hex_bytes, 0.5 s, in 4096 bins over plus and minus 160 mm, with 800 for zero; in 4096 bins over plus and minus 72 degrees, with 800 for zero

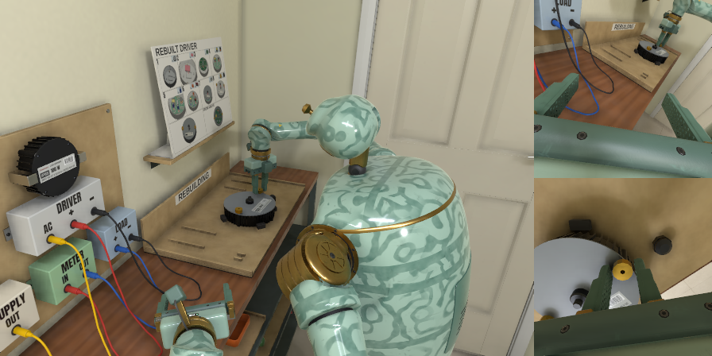R -9 599 1265, 0 100 0, 76 0 65, 30. L -125 530 618, -16 19 97, 98 -10 18, 110. Base. Camera 677, 1 40 92, 100 -3 0

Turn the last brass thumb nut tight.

7FD7F97FF7FE7F9189B9A800800800800800800000800800800
